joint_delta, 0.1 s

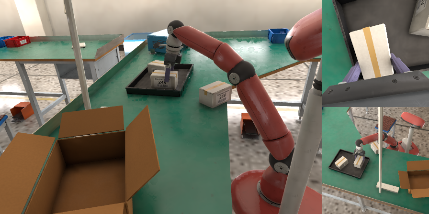R joints -18 28 -8 45 10 97 -29, 605 164 70, 15 13 -98, 68 -73 0, 79. Torso joints 187. Camera -290 742 475, 76 -44 -47, -53 -84 -7

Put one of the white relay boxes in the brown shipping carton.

R497483507474506501503483
